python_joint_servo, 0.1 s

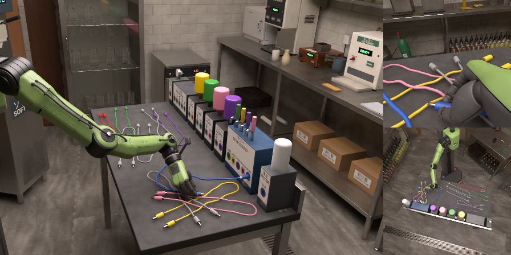R joints 10 48 53 -88 158, 302 -714 16, 15 -57 -81, -97 -26 0, 1, tips 15 35 124, 16 59 125, 6 44 68, -10 41 60. Torso joints 779. Base. Camera -840 -1041 845, 86 27 -42, 31 -95 4
arm.servo_j([0.183, 0.835, 0.930, -1.535, 2.755])
arm.gripper.move(0.001)
arm.move_thumb(0.015, 0.035, 0.124)
arm.move_index(0.016, 0.059, 0.125)
arm.move_middle(0.006, 0.044, 0.068)
arm.move_ring(-0.010, 0.041, 0.060)
torso.move(0.779)
base.move(0.000, 0.000, 0.000)

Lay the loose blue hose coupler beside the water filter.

arm.servo_j([0.181, 0.832, 0.930, -1.534, 2.757])
arm.gripper.move(0.000)
arm.move_thumb(0.017, 0.054, 0.117)
arm.move_index(0.019, 0.040, 0.118)
arm.move_middle(0.006, 0.044, 0.065)
arm.move_ring(-0.010, 0.041, 0.057)
